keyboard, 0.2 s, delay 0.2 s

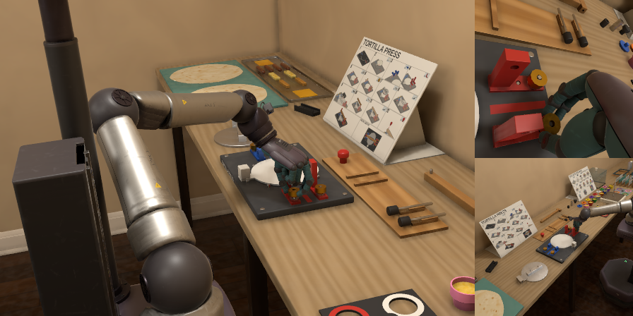R 91 630 1288, 1 100 1, 92 0 -39, 19, tips 15 30 124, 24 63 125, 6 65 125, -10 40 58, -21 40 53. Base. Camera 682, -3 39 92, 100 7 0

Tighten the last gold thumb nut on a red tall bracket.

> d1 q19 z10 thumb 0 -3 0 index -1 4 0 middle 0 2 0
